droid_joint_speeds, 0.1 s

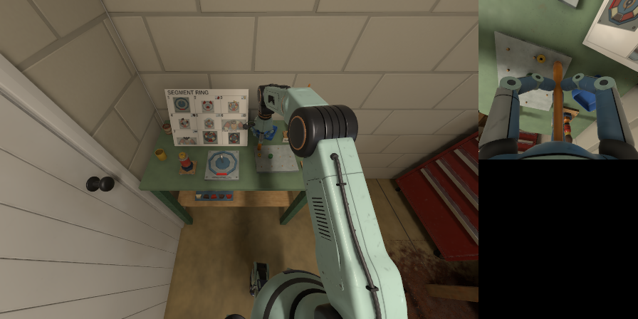R joints -19 53 58 -2 63 18, 613 212 103, 0 1 -100, 100 2 0, 9, tips 0 -13 131, 11 6 131, -10 6 132. Torso joints 292. Base. Camera 43 223 713, 57 10 -82, 18 -98 0

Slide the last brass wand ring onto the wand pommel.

[0.00, -0.09, -0.03, 0.00, 0.12, 0.00, 1.00, 0.000, 0.000, 0.000, 0.000, 0.000, 0.000, 0.000, 0.000, 0.000, 0.000, 0.000, 0.000, 0.00]
